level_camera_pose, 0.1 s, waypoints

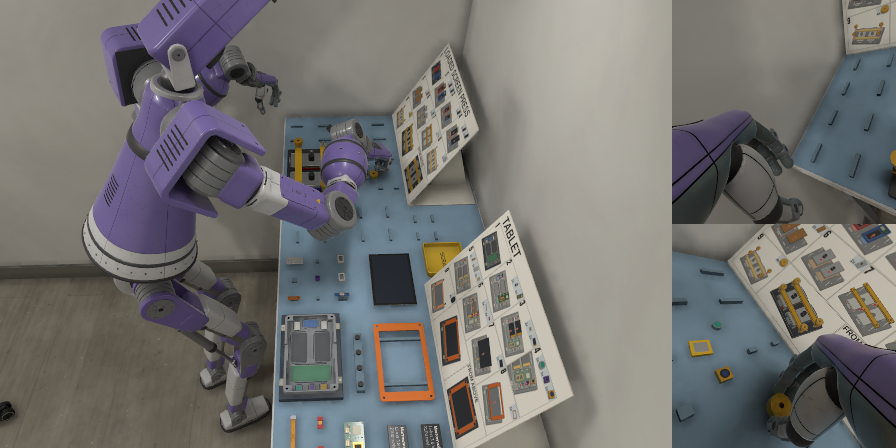R 111 1092 1210, 0 100 0, 85 0 53, 22, tips 15 29 124, 24 66 125, 6 66 125, -10 41 59. L -204 990 1399, 0 100 0, -56 0 -83, 33, tips 15 -23 124, 24 -71 125, 6 -71 125, -10 -40 66. Base. Camera 1112, 0 74 68, 100 0 0
R528773552500600500585500553022t500500500i500500500m500500500r500500500 L449747600500600500444500417033t500500500i500500500m500500500r500500500 B500500500

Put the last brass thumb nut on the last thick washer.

R523761555500600500585500553006t500508498i499495499m500496499r500501498 L449748600500600500444500417033m499500500
